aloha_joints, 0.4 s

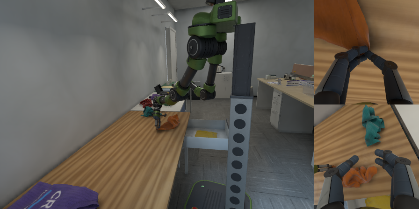R joints 41 8 100 68 -106 61, 540 -393 988, 62 20 -76, 0 -97 -25, 38, tips 0 -28 146, 12 27 147, -12 27 147. L joints -36 33 44 -27 -107 -42, 524 -47 812, 1 0 -100, -21 98 -1, 0, tips 0 4 145, 12 -6 146, -12 -5 146. Torso joints 698. Base. Camera -142 1185 1411, 45 -85 -27, -89 -45 -6
[-0.636, 0.583, 0.770, -0.464, -1.869, -0.736, 0.00, 0.000, 0.004, 0.145, 0.012, -0.006, 0.146, -0.012, -0.005, 0.146, 0.724, 0.139, 1.741, 1.192, -1.853, 1.066, 0.30, 0.000, -0.028, 0.146, 0.012, 0.027, 0.147, -0.012, 0.027, 0.147, 0.698, 0.000, 0.000, 0.000]

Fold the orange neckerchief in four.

[-0.644, 0.415, 1.166, -0.563, -1.934, -0.903, 0.00, 0.000, -0.019, 0.131, 0.012, 0.011, 0.138, -0.012, 0.012, 0.137, 0.724, 0.139, 1.739, 1.192, -1.852, 1.065, 0.30, 0.000, -0.028, 0.146, 0.012, 0.027, 0.147, -0.012, 0.027, 0.147, 0.699, 0.000, 0.000, 0.000]
